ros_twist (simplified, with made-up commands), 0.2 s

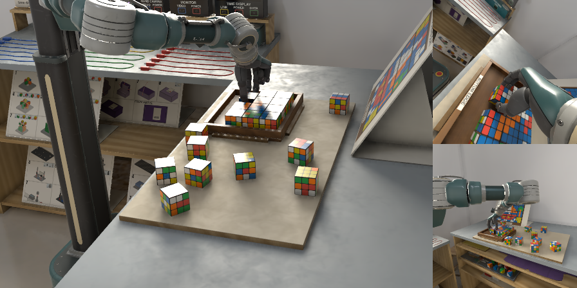R 471 -24 61, -1 0 -100, -2 100 0, 38, tips 15 20 124, 24 73 126, 6 73 125, -10 42 56, -22 42 51. Base. Camera 942 -1360 657, -35 82 -46, 93 36 -6

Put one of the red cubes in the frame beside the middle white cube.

twist: {linear: {x: 0.000, y: 0.000, z: 0.000}, angular: {x: 0.00, y: 0.00, z: 0.00}}
gripper: {position: 0.041}
thumb: {thumb_x: -0.001, thumb_y: -0.027, thumb_z: 0.001}
index: {index_x: -0.001, index_y: 0.022, index_z: 0.001}
middle: {middle_x: -0.001, middle_y: 0.010, middle_z: 0.000}
ring: {ring_x: 0.001, ring_y: -0.005, ring_z: 0.001}
little: {little_x: 0.000, little_y: 0.000, little_z: 0.000}
cmd_vel: {linear: {x: 0.000, y: 0.000}, angular: {z: 0.00}}
